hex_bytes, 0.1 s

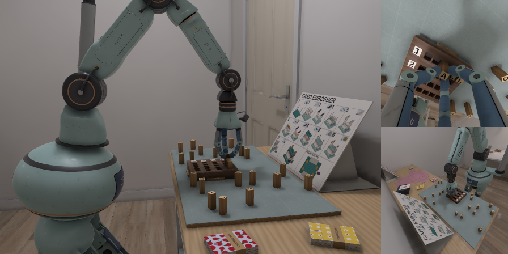R 118 282 1020, -2 100 0, 13 0 -99, 16, tips 0 -16 146, 14 8 147, -14 8 147. Base. Camera 364, -1 18 98, 100 3 0

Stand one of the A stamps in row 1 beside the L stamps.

802800822800800800FE3800800800800800800800800800800800800
